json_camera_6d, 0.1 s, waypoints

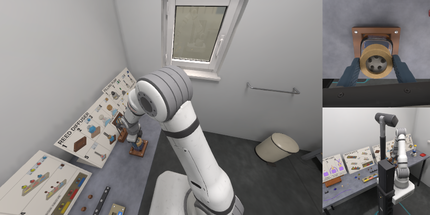R -161 220 709, 0 70 71, 14 -70 70, 57. Base. Camera 766, 0 -70 -71
{"arm": {"position": [-0.161, 0.220, 0.709], "rotation": [-0.990, -0.104, 0.099, 0.143, -0.702, 0.698], "gripper": 0.057}, "base": [0.000, 0.000, 0.000]}

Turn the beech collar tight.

{"arm": {"position": [-0.160, 0.219, 0.708], "rotation": [-0.908, -0.294, 0.299, 0.419, -0.645, 0.639], "gripper": 0.048}, "base": [0.000, 0.000, 0.000]}
